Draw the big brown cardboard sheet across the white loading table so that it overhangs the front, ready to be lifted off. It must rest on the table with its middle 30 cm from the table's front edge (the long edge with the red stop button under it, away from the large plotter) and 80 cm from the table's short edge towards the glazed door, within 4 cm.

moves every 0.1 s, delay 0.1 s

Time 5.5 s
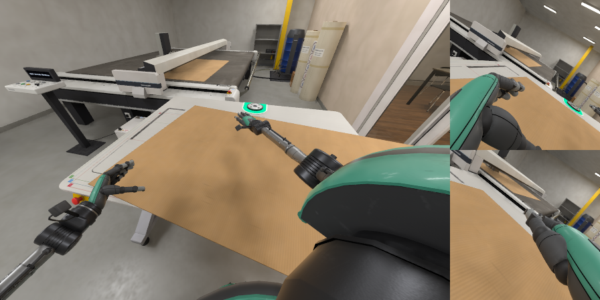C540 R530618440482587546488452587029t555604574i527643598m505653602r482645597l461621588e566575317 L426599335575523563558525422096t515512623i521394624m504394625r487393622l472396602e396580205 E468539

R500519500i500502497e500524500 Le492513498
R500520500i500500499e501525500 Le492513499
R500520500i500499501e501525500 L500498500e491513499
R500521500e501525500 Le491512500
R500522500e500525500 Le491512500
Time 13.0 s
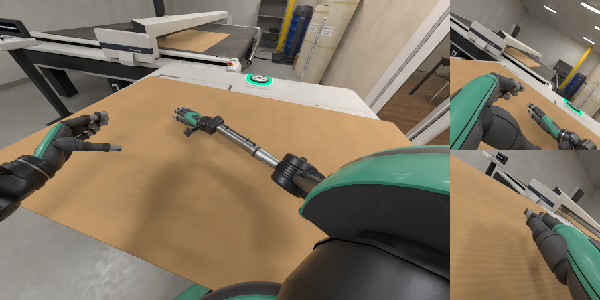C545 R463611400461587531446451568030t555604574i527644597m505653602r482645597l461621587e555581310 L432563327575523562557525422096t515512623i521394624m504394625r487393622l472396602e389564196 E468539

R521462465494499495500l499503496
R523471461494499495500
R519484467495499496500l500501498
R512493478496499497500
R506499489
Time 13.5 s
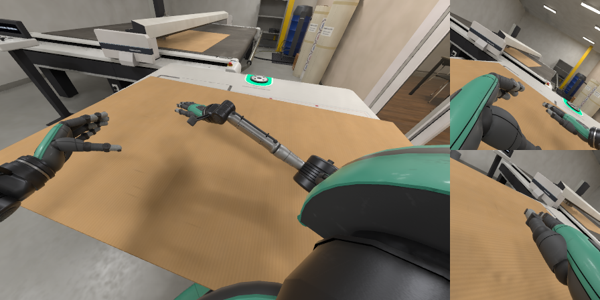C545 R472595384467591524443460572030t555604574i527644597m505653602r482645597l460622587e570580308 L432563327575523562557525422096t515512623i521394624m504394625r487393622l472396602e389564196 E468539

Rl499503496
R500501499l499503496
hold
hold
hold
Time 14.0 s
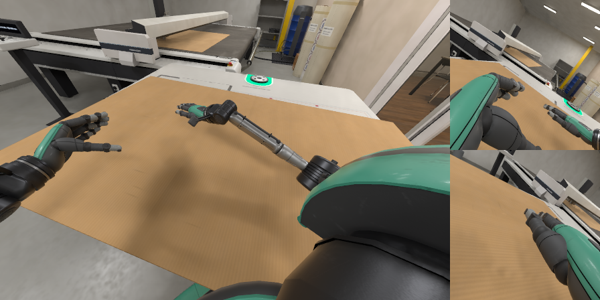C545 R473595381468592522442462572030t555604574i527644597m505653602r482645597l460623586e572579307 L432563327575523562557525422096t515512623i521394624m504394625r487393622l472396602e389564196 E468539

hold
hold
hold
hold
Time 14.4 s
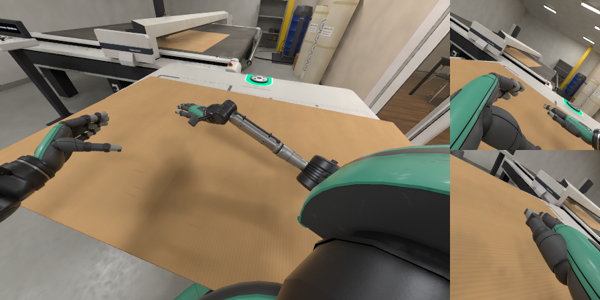C545 R473595381468592522442462572030t555604574i527644597m505653602r482645597l460623586e572579308 L432563327575523562557525422096t515512623i521394624m504394625r487393622l472396602e389564196 E468539

hold
hold
hold
hold
hold
hold
hold
hold
Rl500502498
hold
hold
Rl500499500
Rl500499501
Rl500499501
Rl500499501
done
